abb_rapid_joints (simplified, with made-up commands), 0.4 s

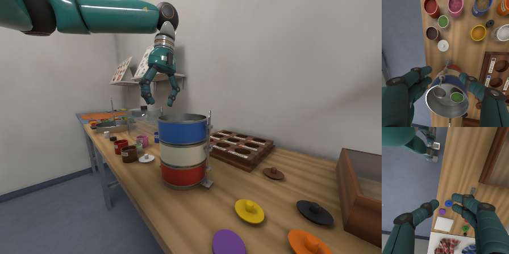R joints 93 97 -52 128 122 -102 45, 290 -296 283, -1 0 -100, 97 24 -1, 24, tips 0 -21 145, 12 20 146, -12 20 147. L joints 80 92 -60 97 -73 104 24, 390 428 213, -15 -1 -99, 99 -4 -15, 52, tips 0 35 146, 12 -34 146, -12 -34 146. Torso joints 484. Base. Head 46 14. Camera 173 67 231, 68 70 -25, 72 -70 0
T_ROB_R: MoveAbsJ [92.7,96.8,-51.6,128.2,121.8,-102.5,44.9], v10, fine, tool0;
T_ROB_R: g_MoveTo 23.7;
T_ROB_R: Set_thumb [0.0,-20.9,145.1];
T_ROB_R: Set_index [11.5,19.8,146.3];
T_ROB_R: Set_middle [-11.5,19.9,146.5];
T_ROB_L: MoveAbsJ [80.3,92.0,-60.4,96.5,-72.9,104.2,24.1], v10, fine, tool0;
T_ROB_L: g_MoveTo 51.5;
T_ROB_L: Set_thumb [0.0,35.0,145.5];
T_ROB_L: Set_index [11.5,-33.6,146.5];
T_ROB_L: Set_middle [-11.5,-33.6,146.2];
Set_torso [484.4];
Set_base [0.0,0.0,0.0];
Set_head [45.9,14.3];

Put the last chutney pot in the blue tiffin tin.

T_ROB_R: g_MoveTo 24.2;
T_ROB_R: Set_thumb [0.0,-20.6,145.0];
T_ROB_R: Set_index [11.5,20.7,146.7];
T_ROB_R: Set_middle [-11.5,20.2,146.6];
T_ROB_L: MoveAbsJ [78.2,93.1,-61.9,94.1,-73.1,103.2,36.2], v80, fine, tool0;
T_ROB_L: g_MoveTo 51.7;
T_ROB_L: Set_thumb [0.0,35.3,145.6];
T_ROB_L: Set_index [11.5,-33.4,146.5];
T_ROB_L: Set_middle [-11.5,-34.0,146.2];
Set_head [45.8,14.3];
